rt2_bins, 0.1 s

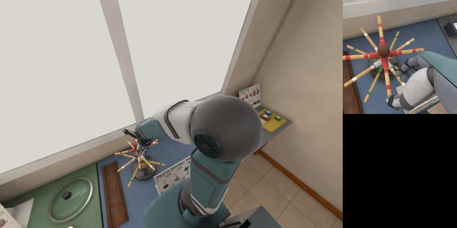R 377 135 370, -16 56 -81, 52 -65 -55, 44, tips 15 17 124, 24 77 126, 6 76 125. Base. Camera 13 133 966, 65 -35 -67, -48 -88 0

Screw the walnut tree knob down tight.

0 133 128 130 122 118 154 138 128 128 128 128 128 128 128 128 128 128 128 128
